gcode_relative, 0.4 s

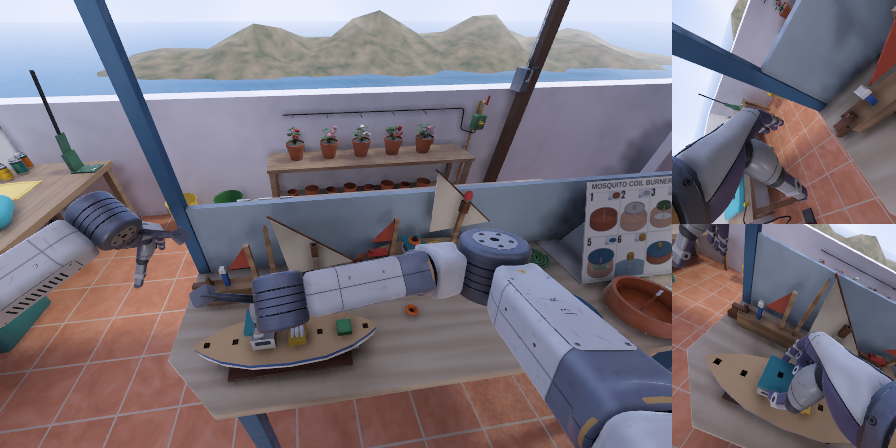R 469 100 153, -1 28 -96, 100 0 -1, 33, tips 15 14 124, 15 80 125, 6 44 71, -10 40 63, -20 36 59. L 618 350 196, -1 32 -95, -100 -2 1, 96, tips 15 12 123, 21 -106 124, 4 -106 125, -13 -107 122, -28 -104 102. Base. Camera 136 -12 641, 78 -11 -61, -13 -99 0

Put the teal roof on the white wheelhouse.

T1 G91 G1 X-0.1 Y-0.1 Z1.1 A0.0 B0.0 C0.0 S18.1
